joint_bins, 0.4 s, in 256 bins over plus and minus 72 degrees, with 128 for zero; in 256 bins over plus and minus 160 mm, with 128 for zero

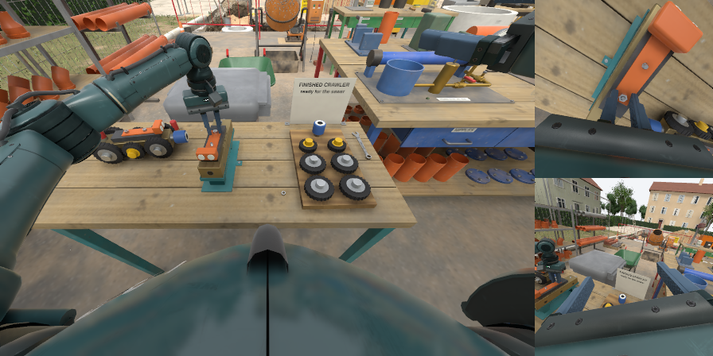R joints 19 71 22 139 -113 55 11, 432 -276 1251, 93 35 -7, 36 -86 36, 110. L joints 84 24 -74 64 79 -100 58, 585 168 964, 0 1 -100, -34 94 1, 21. Torso joints 371. Base. Head 0 50. Camera 106 0 1295, 64 0 -77, 0 -100 0

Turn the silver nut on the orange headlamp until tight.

127 127 128 128 128 128 128 255 125 128 133 128 125 126 216 48 129 128 128 128 128 128
